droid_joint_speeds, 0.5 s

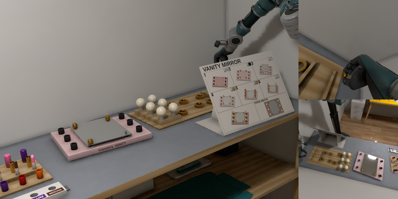R joints 57 123 -117 77 86 -13 56, 20 -793 121, 0 0 -100, 13 -99 0, 14, tips 15 29 125, 24 58 126, 6 58 125, -10 41 59, -22 41 53. Torso joints 749. Base. Camera 1043 985 677, -31 -89 -32, -94 35 -7

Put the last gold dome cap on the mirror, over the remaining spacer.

[-0.01, 0.00, 0.01, 0.01, -0.04, 0.00, 0.04, 1.00, 0.000, 0.000, 0.000, 0.000, 0.000, 0.000, 0.000, 0.000, 0.000, 0.000, 0.000, 0.000, 0.000, 0.000, 0.000, 0.000, 0.000, -0.001, 0.003]
